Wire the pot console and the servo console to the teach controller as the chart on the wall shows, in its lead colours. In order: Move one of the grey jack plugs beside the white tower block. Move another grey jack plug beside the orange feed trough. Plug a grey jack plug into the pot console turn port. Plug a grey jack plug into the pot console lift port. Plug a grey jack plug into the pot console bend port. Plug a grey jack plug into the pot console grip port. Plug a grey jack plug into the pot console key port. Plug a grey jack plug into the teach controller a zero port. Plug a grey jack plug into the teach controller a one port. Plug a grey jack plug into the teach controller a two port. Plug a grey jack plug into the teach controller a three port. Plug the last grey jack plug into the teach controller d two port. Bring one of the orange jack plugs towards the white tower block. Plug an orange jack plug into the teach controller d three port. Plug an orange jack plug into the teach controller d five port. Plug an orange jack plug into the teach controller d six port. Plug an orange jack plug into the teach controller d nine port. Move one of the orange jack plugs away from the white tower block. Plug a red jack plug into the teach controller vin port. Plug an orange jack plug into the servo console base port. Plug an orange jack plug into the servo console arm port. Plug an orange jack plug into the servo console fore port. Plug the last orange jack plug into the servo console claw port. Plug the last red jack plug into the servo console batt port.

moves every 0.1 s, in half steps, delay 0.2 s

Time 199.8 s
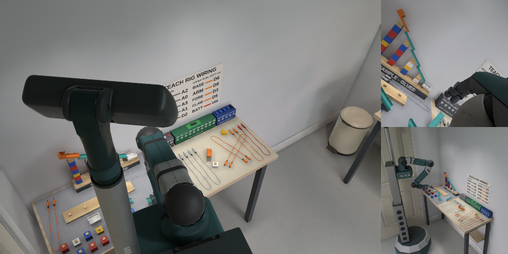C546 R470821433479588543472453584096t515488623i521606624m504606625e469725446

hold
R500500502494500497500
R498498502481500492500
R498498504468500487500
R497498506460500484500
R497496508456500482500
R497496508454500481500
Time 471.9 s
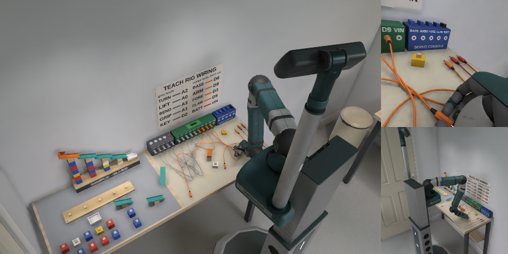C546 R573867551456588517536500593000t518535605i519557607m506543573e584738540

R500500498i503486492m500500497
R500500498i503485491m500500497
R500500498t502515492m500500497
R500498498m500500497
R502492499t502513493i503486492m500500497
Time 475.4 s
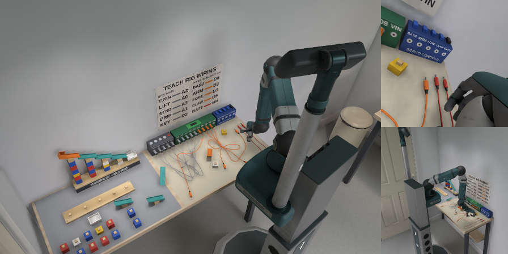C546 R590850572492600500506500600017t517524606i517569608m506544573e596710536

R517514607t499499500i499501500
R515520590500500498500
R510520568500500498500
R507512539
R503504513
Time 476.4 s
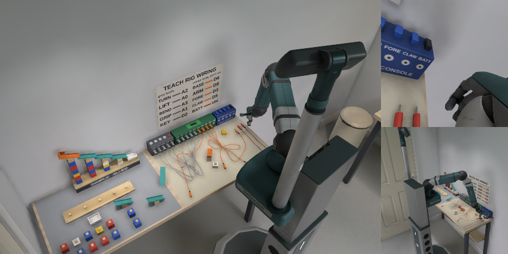C546 R594854601495600500506500600020t516523606i517571608m506544574e599720539

R491524496506532526500t501503499i501497499
R489528495507536531500t501503500i500497500
R489528495507534531500t501504499i501496499m500500499
R491528496508530527500t500502501i500499501m500500501
R493530496506518518500t500504499i501496499m500500499
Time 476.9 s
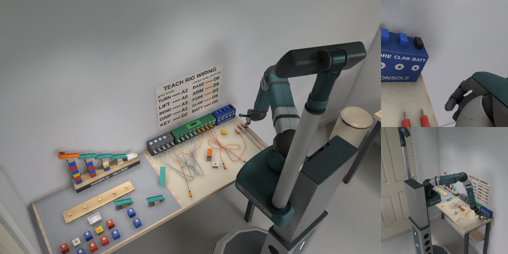C546 R591859601476597509531499595016t517525606i517568607m506544574e599727541

R497530497502508507500t500500501i500500501m500500501
R494524501501502502500t500499500
R492516500t500503501i500496501
R494510499500498500500
R500504500i500495500
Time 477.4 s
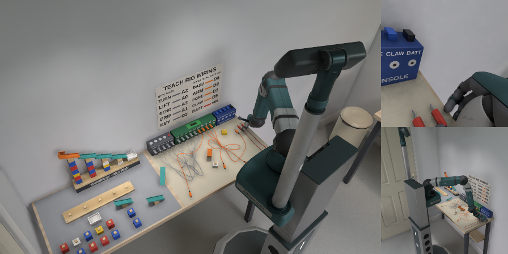C546 R589866601467593515542500591013t517527606i518566608m506544574e598734541

R504504501500500500500t501504500i501495500
R506504499i501495500
Rt500503500i501495500
Rt499503500i500495500
Rt499502498i500496498m500500499
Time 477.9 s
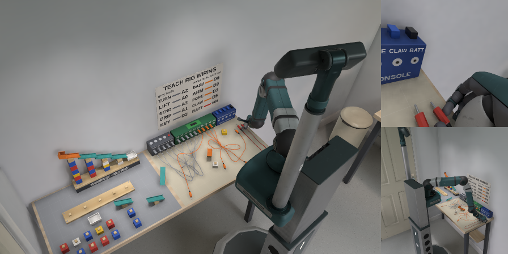C546 R589867600467593515542500591004t518532607i519558608m506544574e598734541

Rt500509495i501491494m500500497
Rt501515492i503485491
Rt502516492i503485491m500500497
Rt502514493i503486492m500500497
Rm500500497
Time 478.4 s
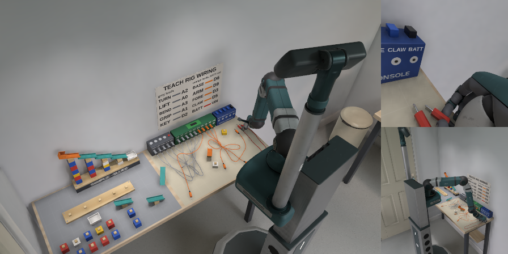C546 R589867600467593515542500591000t517535605i519555607m506544571e598734542

R500500500500500500500t502515493i503485491m500500497
Rm500500497
R500498500m500500497
R500498500m500500497
R500498500t502512494i502487493m500500497
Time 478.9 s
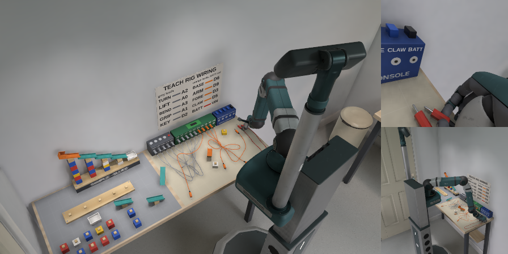C546 R589867600467593515542500591000t517535605i519555607m506544567e598734541

R500496500t502508496i502491495m500500497
R500488500t502507497i501492496m500501498
R499466498500502502500
R497440495497504503500
R494416490494508507500
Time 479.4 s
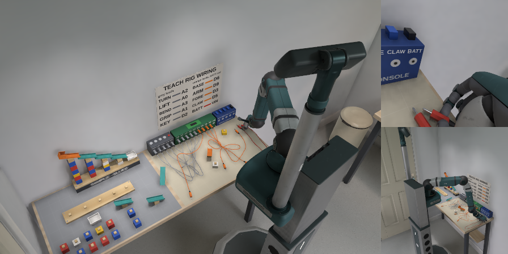C546 R589865600467593515542500591000t517535606i519555608m506544563e598731541

R488408481489512512500
R474414473483520521500t502510495i502490494
R459432465479528526500t502512494i502488493
R445460462475532529500t502513493i503487492
R436484460471532528500t503515492i503486490
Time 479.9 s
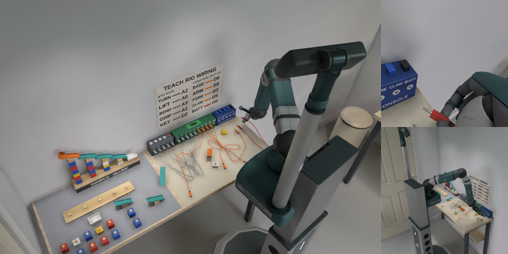C546 R585844596458590512552513585000t517535606i519555608m506545563e596709535

R429498460469534525500t503516491i502484489
R423508461470534524500
R416522465471532520500t503515492i503486491
R413536477474526514500t503516491i503485490
R417550492482516508500t503517491
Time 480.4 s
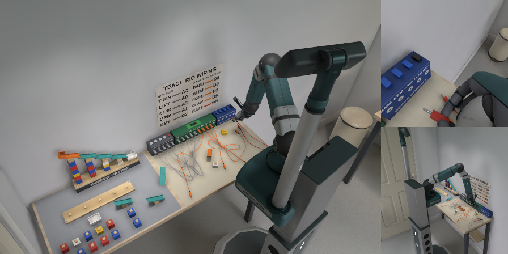C546 R565842584439579506568548555000t516535606i519555608m506545563e584705532

R430556508486508505500
R448554520
R467544525
R484524517500498500500
Rt504516491
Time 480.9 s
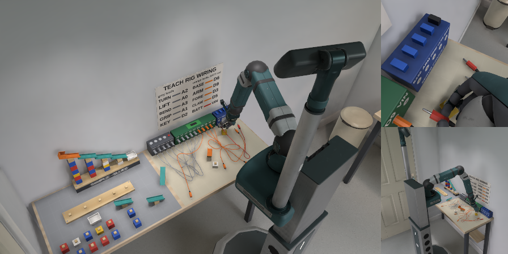C546 R549854586436577502570557544000t516535606i519555608m506545563e574719535

Rt503512494i502488493
Rt503507496i501492495m500501499
hold
hold
hold
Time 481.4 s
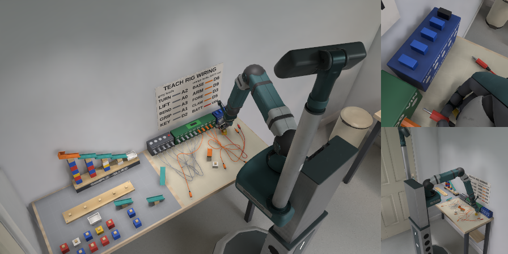C546 R548856587436577502569556545000t517535606i519555608m506545562e574720535

R499504506497498497500
R497508514495494497500
R493508519497494497500
R491504519
R490500514
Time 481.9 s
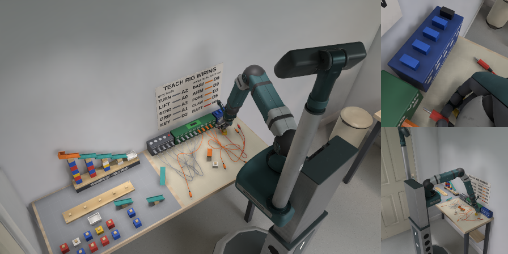C546 R547857590438578498569556545001t518535606i519555608m506546562e574722536

R491498512
R494500509
hold
Rt501510495i502491494m500499501
R500498502t501512494i502489493
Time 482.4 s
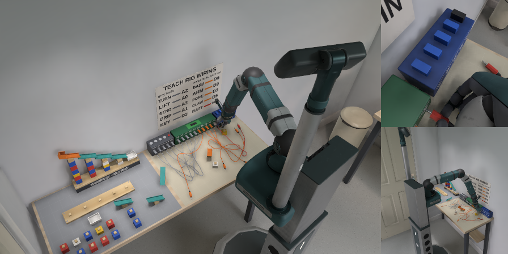C546 R546857592438578498569557545001t518535606i519555608m506546562e573724536

Rt502513493i503488492
Rt502514493i502486491
R498498501500498500500t502515491i502484489
Rt503513493i503487491
R497500503500500500500t502509496i502490494m500501499
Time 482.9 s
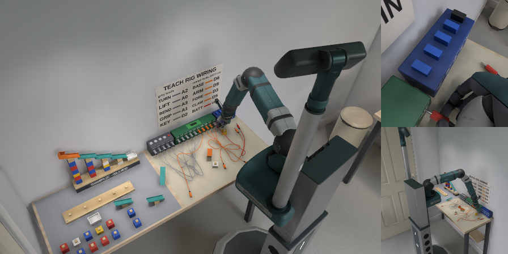C546 R546857592438578497569556546000t517535606i519555609m507545563e573724536

R494500509t502511495i502489493
R490500514500502500500t502512494i503487492
R490500514t502514492i502485490m500500501
R490496516t503515492i501484489
R490498514t505516491i503484488
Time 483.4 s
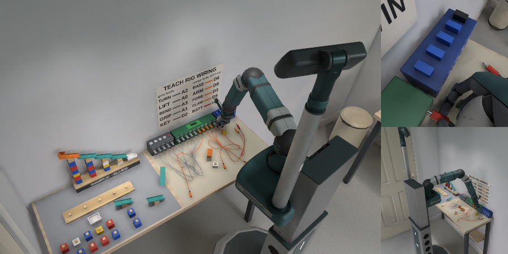C546 R545857593438578497569557544000t515536606i519555609m506546562e573725536

R491500512
hold
hold
hold
hold
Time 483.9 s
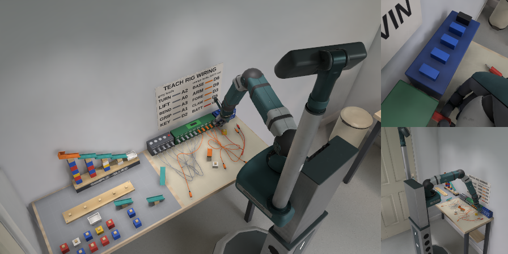C546 R544857594437578498569557545000t515536606i519555609m506546563e573726536

hold
hold
R500500500
R503498495500500500500t504512494i503487492
Rt501504498i501495498
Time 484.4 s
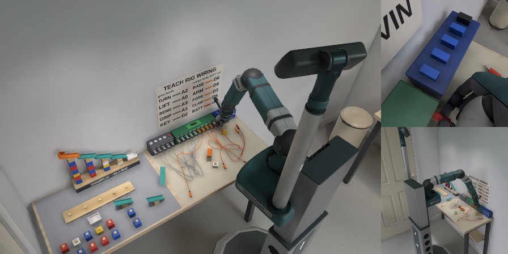C546 R544857594437578498569557545000t516536606i519555609m506546563e573725536

R503498497t499499500i500501500
R514488495500502500500t499496501i500503500
R525474492500504500500t499495501i500505499
R541458483500504500500t500493499i499511499m500499505
R554452474502502499500t501496499i499507499m500498507
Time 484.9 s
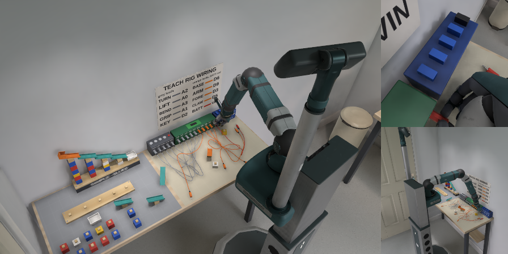C546 R547854593437578499570557544005t516532607i519558609m506546563e574722536

R559462479509490496500t501497500i499506500m500498507
R560480490516474492500t501498501i499503500m500500506
R556492499520462486500m500500505
R551498502523456483500t500498500i500502500
R547498503525456481500
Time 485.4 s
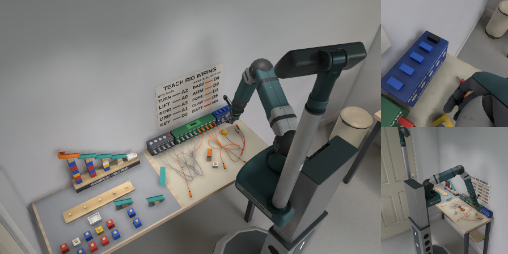C546 R560847589441581499566550556013t517527607i517567608m506544572e583711535

R545500503526456479500t500497500i500502500
R545502503524458477500t500498500
R545506503525460475500t500497500i500502500
R547512501523460473500
R547520501524462471500i500502500
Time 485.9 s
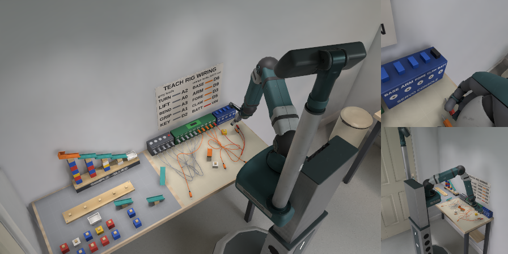C546 R574847590460592498542520589018t517524607i517570608m506544574e590711536

R541530500519470474500
R535534498515478481500
R523524499509488488500
hold
hold
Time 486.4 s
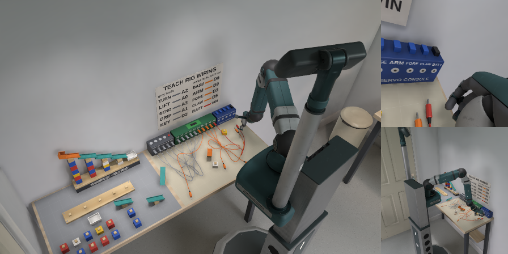C546 R585854590479598505521500598020t517523606i517572608m506544574e594718538

R500500500
R498502501
R483512512500496500500
R465522526500494500500
R450532535500492500500
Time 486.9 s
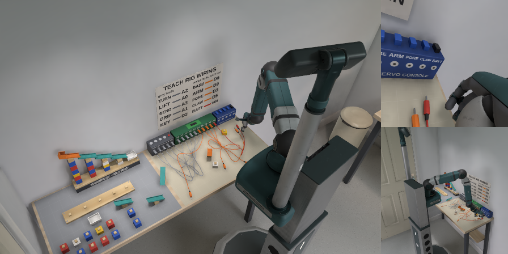C546 R584855591480598505519499598020t517523606i517572608m506544574e594719539

R448536537500490500500
R463536524
R483532510
R496526501501502502500
R501520494502508507500t500501500i500499499
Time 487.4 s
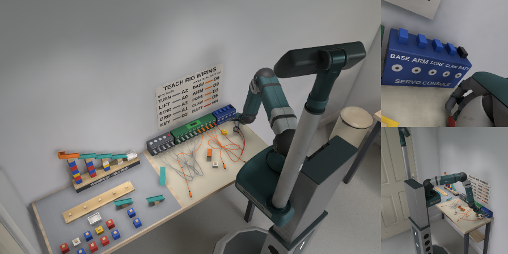C546 R574864598479598503514500599020t517523606i517572608m506544574e588730540

R507512487503518513500
R513504480505526520500
R514502475507530524500t500502499i500497499m500500499
R515502473506528524500t500506498i501494498m500500497
R514502475507526522500t500511497i501489496
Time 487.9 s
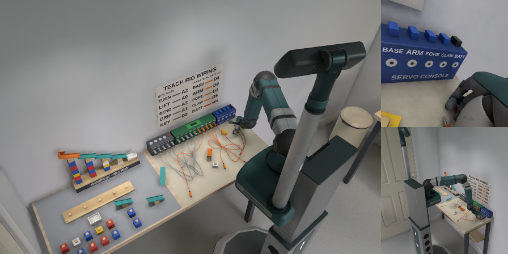C546 R576866594466593512533499595017t517525606i517570607m506544574e589733541

R514506475505522520500t501511497i502489497m500500497
R510506484503514511500t501511497i502490497m500500497
R504508491t501510497i501491497m500500497
R501508494500502502500m500500497
R503508495t500511495i501491498m500500497
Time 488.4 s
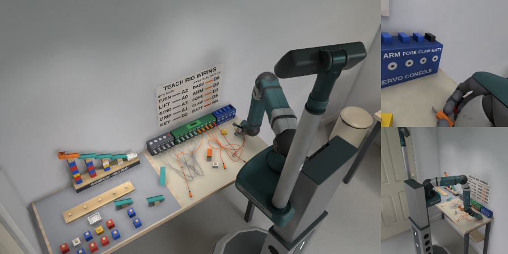C546 R578866591458588521544499590001t519535604i519559603m506544569e591734541

Rt500512494i501491499m500500497
Rt499513493i501491499m500500497
R501508496t499514492i501492500
Ri501492500m500501498
Rt500515491
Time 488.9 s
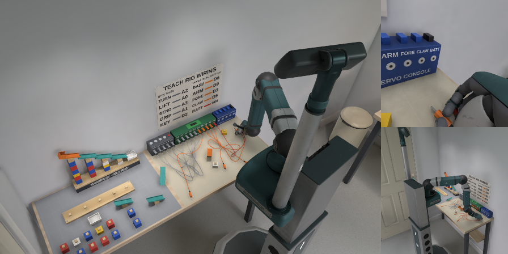C546 R578866591458588521545500589000t520537606i520551600m507544564e591734541

hold
R500504498t500516490i500495502
R500502500
R500502500t500517489i500495501
R500502500
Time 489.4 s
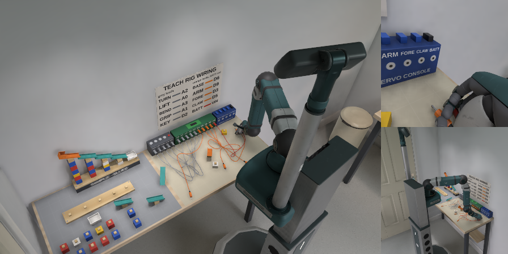C546 R578866590458588521545500589000t519538607i521548600m507545563e591734541

Rt501517489i500495501
Ri500494500
Rt502518488
Ri501494501
hold
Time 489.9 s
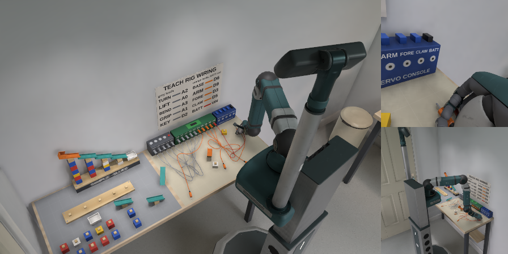C546 R578866590458588521545500589000t519539608i521547600m507545563e592734541

Ri501494501
Rt502518487
hold
hold
R500500500
R500494500t501515491i500498503m500500501
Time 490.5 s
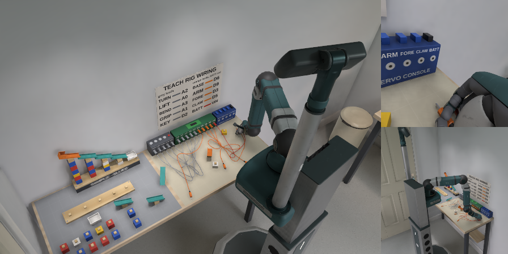C546 R578866590458588521545500589000t519539608i521547600m507545563e591734541

R502474499500500500500t500503495i498509506m500500502
R507454496500502500500t499492498i497517507m500499507
R526450488500506500500t499490497i497516507m500500506
R543460477500510500500t499488500i498513503m500500506
R552472473500510500500i499507501m500500506
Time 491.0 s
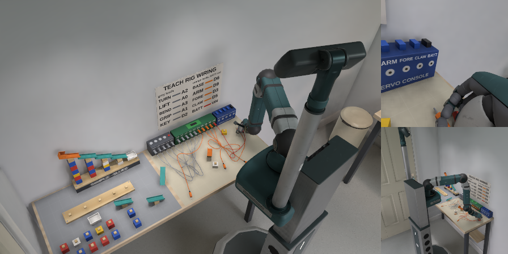C546 R580859590458588522546500589000t518536606i519558606m507544567e593726540

R549480475500510500500
R530488485500506500500
hold
R502500500
hold
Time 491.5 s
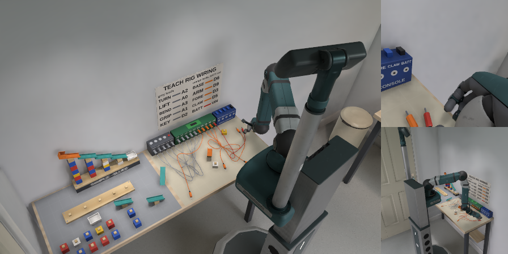C546 R590853584460588525552500585014t517527606i517568608m507544574e599721539

R500502502t500498500i500501500
R485512511498490493500
R470526522493480486500t499497500i499503500
R456538530492472482500
R451544533490468481500
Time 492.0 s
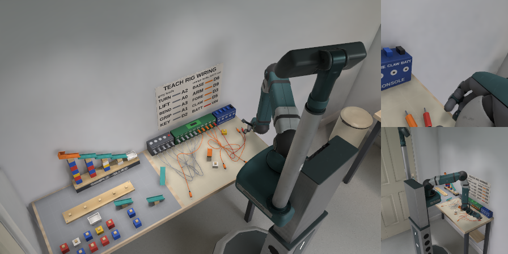C546 R588855586462590522548499588016t517525606i517568608m507544575e597723540

R461544526494476484500t500499500
R478538515496486491500
R490526506
R498512501t501505500i501495500
hold
